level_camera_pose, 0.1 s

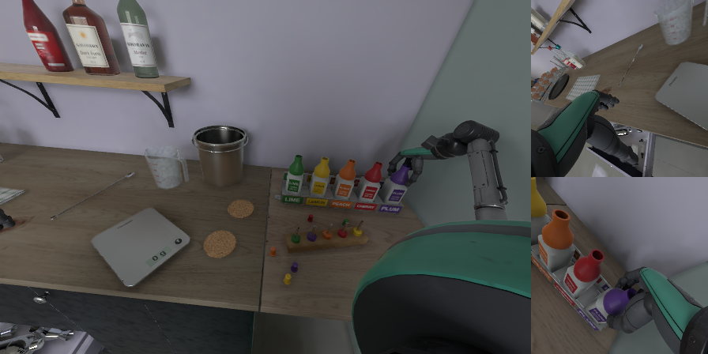R 485 333 538, 0 100 0, -21 0 98, 49, tips 15 13 124, 24 77 126, 6 77 126, -10 40 66, -21 39 60. L -473 320 215, 0 100 0, 58 0 -81, 96, tips 15 12 123, 21 -106 124, 4 -106 125, -13 -107 122, -28 -104 102. Base. Head -36 29. Camera 474, 3 56 83, 100 -6 0
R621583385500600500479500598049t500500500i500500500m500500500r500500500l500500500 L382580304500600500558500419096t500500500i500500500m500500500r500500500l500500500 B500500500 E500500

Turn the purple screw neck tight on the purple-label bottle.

R621583385500600500502500600031t501520497i499492498m500492497r500500497l501500497
